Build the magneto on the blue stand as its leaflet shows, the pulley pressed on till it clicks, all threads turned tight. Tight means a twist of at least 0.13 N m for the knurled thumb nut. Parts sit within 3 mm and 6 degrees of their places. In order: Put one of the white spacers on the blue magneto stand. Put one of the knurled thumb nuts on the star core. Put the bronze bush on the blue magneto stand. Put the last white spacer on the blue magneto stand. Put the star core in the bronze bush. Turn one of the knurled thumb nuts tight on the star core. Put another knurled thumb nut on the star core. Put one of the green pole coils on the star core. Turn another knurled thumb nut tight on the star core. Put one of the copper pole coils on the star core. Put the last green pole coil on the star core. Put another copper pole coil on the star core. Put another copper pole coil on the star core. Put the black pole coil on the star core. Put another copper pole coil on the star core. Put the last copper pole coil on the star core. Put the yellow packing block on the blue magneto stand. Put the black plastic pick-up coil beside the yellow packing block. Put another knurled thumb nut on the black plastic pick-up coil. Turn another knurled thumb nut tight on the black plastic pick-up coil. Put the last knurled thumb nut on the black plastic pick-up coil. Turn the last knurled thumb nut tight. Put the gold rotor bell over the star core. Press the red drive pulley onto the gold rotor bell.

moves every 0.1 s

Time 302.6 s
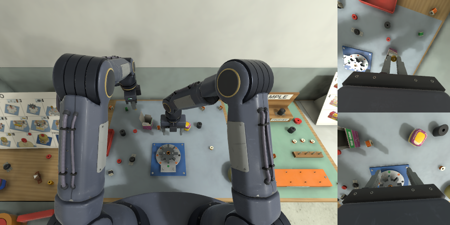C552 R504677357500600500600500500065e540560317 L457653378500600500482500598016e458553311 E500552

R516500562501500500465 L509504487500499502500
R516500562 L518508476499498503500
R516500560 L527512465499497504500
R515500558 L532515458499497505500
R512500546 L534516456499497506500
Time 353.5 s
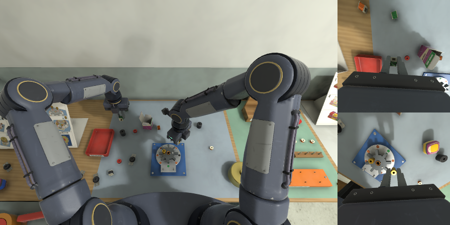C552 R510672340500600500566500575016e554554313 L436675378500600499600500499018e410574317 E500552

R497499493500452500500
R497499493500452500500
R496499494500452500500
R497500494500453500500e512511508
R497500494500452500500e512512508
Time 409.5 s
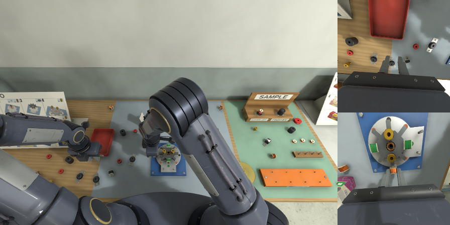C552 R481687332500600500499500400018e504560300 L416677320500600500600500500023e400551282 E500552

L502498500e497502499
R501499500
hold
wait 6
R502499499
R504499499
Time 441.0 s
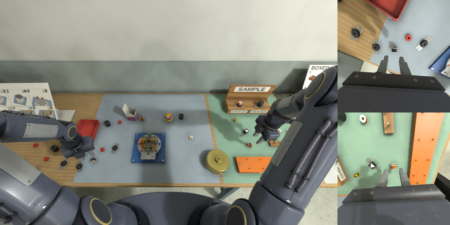C552 R607678346500600500506500400031e584557305 L406679324500600500592500538031e399552285 E500552

hold
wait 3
R499500499
hold
hold
R499499499
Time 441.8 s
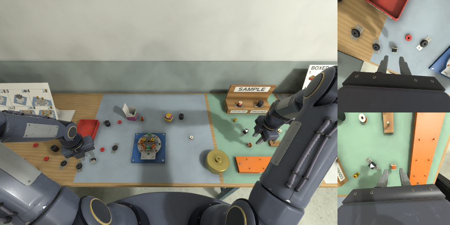C552 R607679346500600501506501400031e584557306 L406679324500600500592500538031e399552285 E500552

hold
hold
L501514500500502500500
L501528500500503500500
L501531500
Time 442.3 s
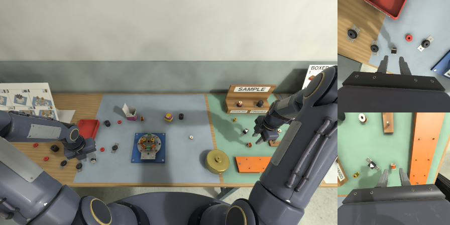C552 R607679347500600501506501400031e583557306 L406683324500600500593500537031e398556290 E500552

L500523500500501500500
L501518499
L501516498
L500509499
hold
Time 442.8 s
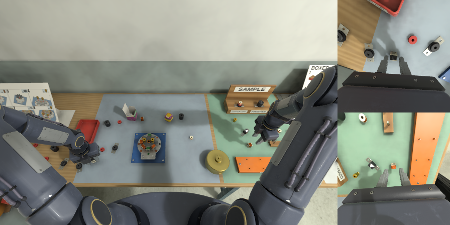C552 R607679346500600500506500400031e583557305 L407694324500600500594500535031e397563297 E500552

hold
L500499499500500500479
hold
hold
hold
hold
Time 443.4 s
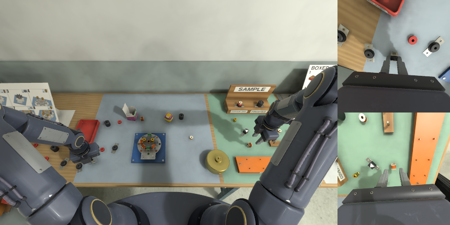C552 R607679346500600500506500400031e583557305 L407694324500600500594500535019e397563297 E500552

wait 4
L500500499
L499500499
hold
hold
L500487499
L500473499
L502461499
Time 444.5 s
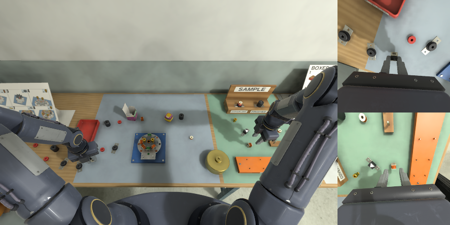C552 R607679346500600500506500400031e584557305 L406691324500600500594500535018e398559293 E500552

L507458501500497500500e506476470
L517470505500482500500
L527484509500466499500
L535493511500458499500
L538496512500457500500
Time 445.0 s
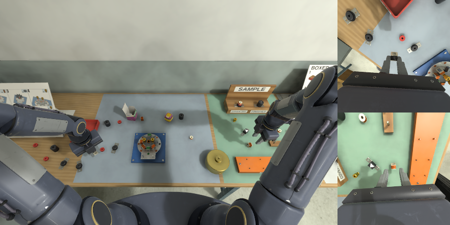C552 R607679346500600500506500400031e583557306 L417676328500600500572500570018e405550289 E500552

L539497512500456500500
L538497512500457500500
L532498510501463500500
L524498508501472500500
L516499504501481499500
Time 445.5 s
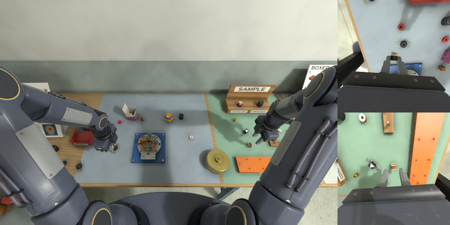C552 R607679346500600500506500400031e583557305 L434675334500600500512500599018e419548298 E500552

L509499502500489499500
L504499500500495500500
L502499500500497500500
hold
hold
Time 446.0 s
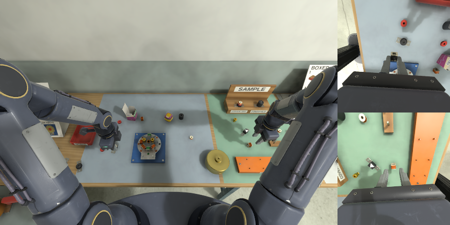C552 R607679346500600500506500400031e583557305 L437675334500600500500500600018e421548299 E500552

R500514500500501500500
R500528500499502500500
R500531500499502500500
R500523500500502500500
R500518499 L500499499
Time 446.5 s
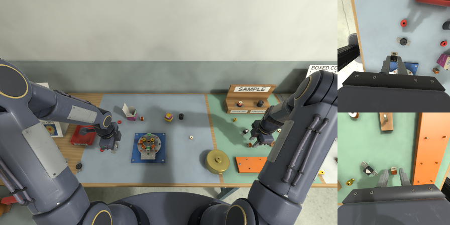C552 R607690347500600499503499400031e585564311 L437675334500600500501500600018e421548299 E500552

R499516499
R500510499
hold
hold
R499499499500500500479
hold
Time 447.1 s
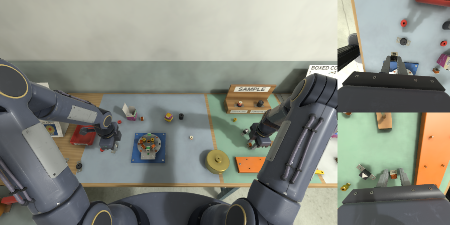C552 R607694347500600500502500400031e586568313 L437675334500600500501500600018e421548299 E500552

hold
hold
hold
hold
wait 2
R500485499 L509488501
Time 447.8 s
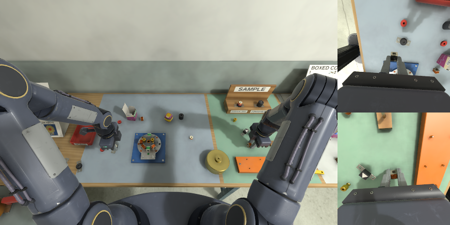C552 R607694347500600499502499400018e586568313 L437675334500600500501500600018e421548299 E500552

R499471499 L521477504e505492491
R497459500501499500500 L539480508e515495501
R490458500500497500500 L553493512e526503516
R472469501500487500500 L561500514e534507523
R453485501500476500500 L562500514e536508522
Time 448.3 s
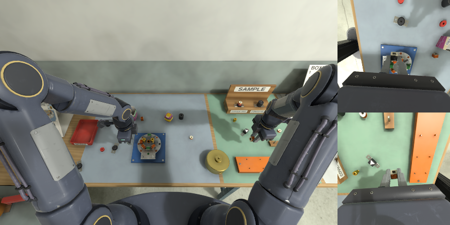C552 R602677347500600500510500401018e580555305 L458668340500600500501500600018e431546302 E500552

R441493500500471500500 L562499514e537509521
R439496501500471500500 L560501513e537511519
R440497501500472500500 L555509512e537516521
R444498500500473500500 L545520510e535521522
R453498500500478500500 L527529505e527522520
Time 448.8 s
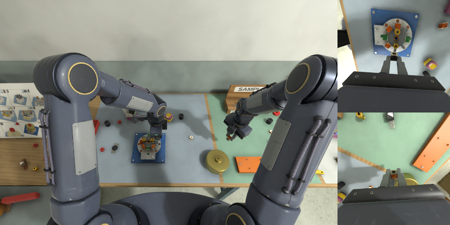C552 R571675348500600500558500419018e568550305 L488673346500600500501500600018e451554313 E500552

R465498500499484500500 L510533501e518522518
R480498500500491500500 L500531499
L498526499
R499499499 L499516499
hold
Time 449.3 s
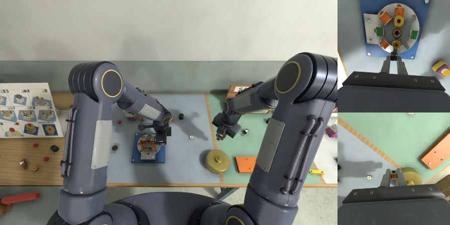C552 R562675348500600500570500429018e564550306 L490687347500600500501500600018e458562319 E500552

hold
hold
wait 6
L498499499
L497499499
L496500500500501500500
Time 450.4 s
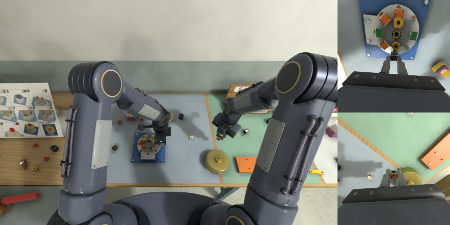C552 R562675348500600500570500429018e564550306 L490687347500600500501500600018e457562319 E500552

L496500500
L496499499
L496499499
hold
L498499499
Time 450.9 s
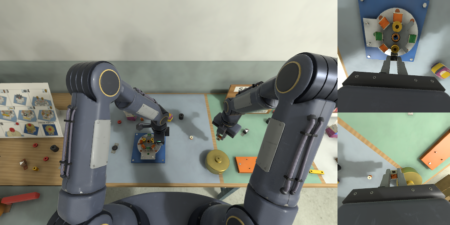C552 R562675348500600500570500429018e564550306 L488687347500600500502500600018e456562319 E500552

hold
hold
L495500499
L490500499
L489499499
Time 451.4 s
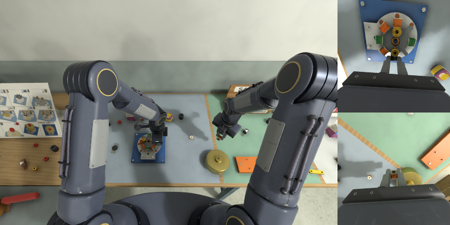C552 R562675348500600500570500429018e564550306 L485687347500600500501500600018e455562319 E500552

L493499499
L497500499
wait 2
L499500499
L500499499500500501510
L500499499500500500505
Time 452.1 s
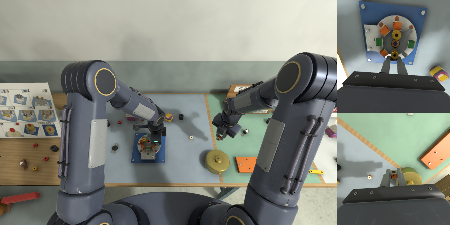C552 R562675348500600500570500429018e564550306 L485687347500600500501500600018e454561319 E500552

L500499499500500500500
hold
hold
hold
L500498499
L500486499
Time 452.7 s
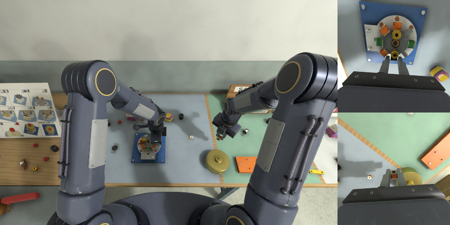C552 R562675348500600500570500429018e564550306 L485687347500600500501500600023e454561319 E500552

L500473499500502500508
L499463499500511500500
R497499499 L497462500500523500500e474485487
R483499501 L488471507500535500500
R466500504 L478484514500544500500
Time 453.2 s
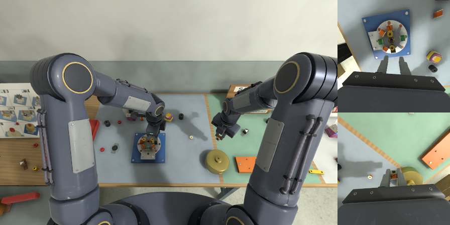C552 R559675348500600500570500429018e563550307 L483671348500600500531500595031e444554313 E500552

R450500507 L470495518500548500500
R441500508 L467499520500548500500
R436500508 L466500521500549500500
R437501507 L467500520500548500500e467517505
R437500508500499501500 L467499520500549501500e468518503
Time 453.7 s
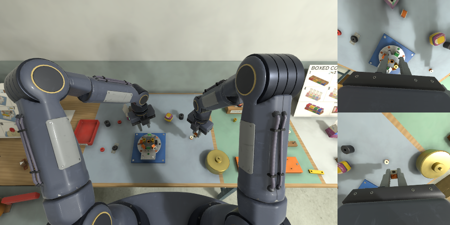C552 R530676353501600500570500429018e544552310 L467670359500600500593500538031e427560315 E500552

R438500508 L467499520500549501500
R437500508e465514506 L468499521500549500500
R438500507 L469500521500548500500
R439501508 L468500520500548500500
R442502507 L468500520500549500500
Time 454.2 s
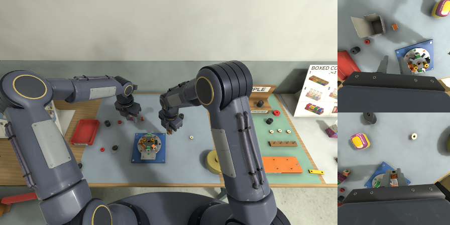C552 R497676357500600500571500429018e525559312 L450670370500600499588500453031e413569315 E500552

R460511505 L469500520501548500500
R479520503 L471502519501547500500e482522502
R494525501 L480512512501537501500e487523505
R499524500 L489522506500526501500
R502514500 L498517502500513500500
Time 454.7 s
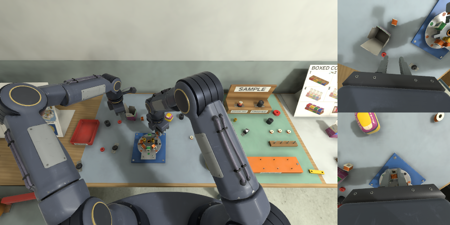C552 R486686359500600500571500429018e516568316 L438674378500600500536500407031e405579316 E500552

L500506500
hold
R501499498 L501499499501500501500
hold
L501499499
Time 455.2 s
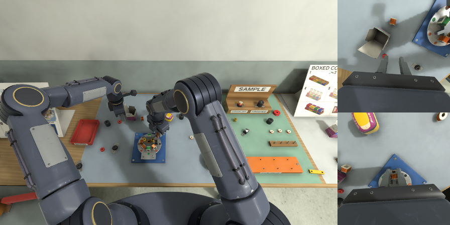C552 R486687359500600500571500429018e516569316 L437676378500600500531500405031e405580317 E500552

hold
hold
hold
R502499499 L502498499
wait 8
R500499500500501500500
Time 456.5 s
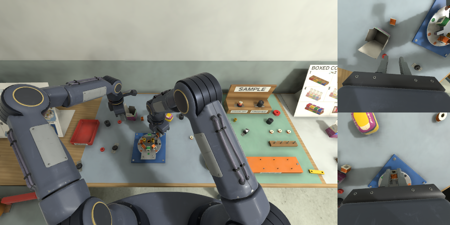C552 R486687359500600500571500429018e516569316 L438676378500600500532500405031e405580317 E500552

R499499500
R499500499
R499500498
R499499497
R499499497
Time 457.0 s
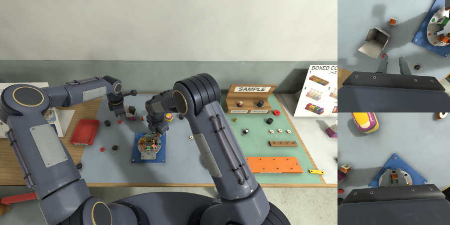C552 R485687358500600500570500429018e515569316 L438676378500600500532500405031e405580317 E500552

R498499496
R498499496
hold
hold
hold
R497499495
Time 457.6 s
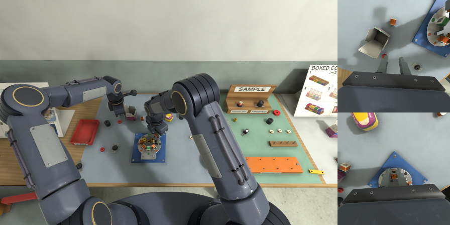C552 R484687357500600500570500429018e514569315 L438676378500600500532500405031e405580317 E500552

R493499492
R493499492
R496499494
hold
R500499498499500501500
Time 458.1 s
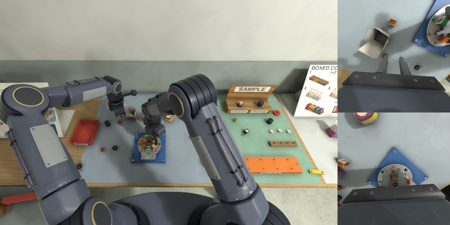C552 R482687355500600500570500429018e512569314 L438676378500600500532500405031e405580317 E500552

hold
hold
hold
R500499499500500500510
R501499499500500500505
hold
